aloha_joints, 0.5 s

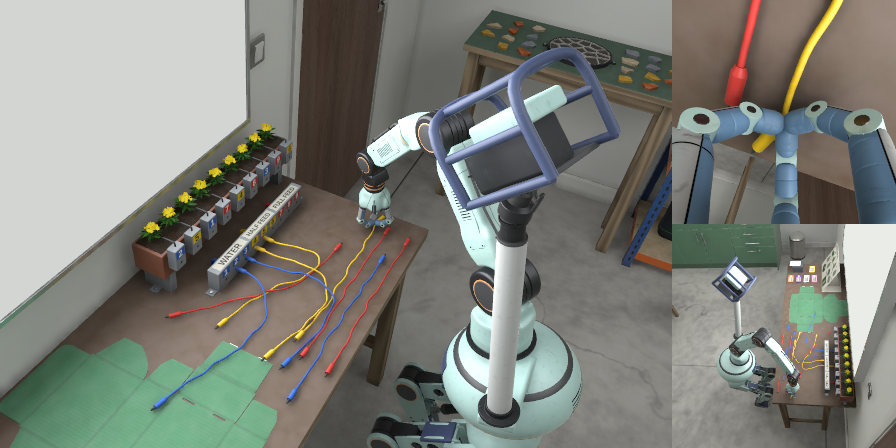R joints 30 27 104 -6 40 -18, 382 -279 9, -9 -14 -99, 99 -14 -7, 0, tips 0 -9 134, 7 4 134, -3 4 134. Torso joints 137. Base. Camera -55 1090 1228, 29 -70 -65, -89 -44 8
[0.522, 0.465, 1.811, -0.096, 0.700, -0.309, 0.00, 0.000, -0.009, 0.134, 0.007, 0.004, 0.134, -0.003, 0.004, 0.134, 0.137, 0.000, 0.000, 0.000]

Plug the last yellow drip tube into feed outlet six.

[0.527, 0.422, 1.803, -0.089, 0.750, -0.322, 0.06, 0.000, 0.006, 0.122, -0.013, -0.007, 0.116, 0.013, -0.008, 0.117, 0.137, 0.000, 0.000, 0.000]
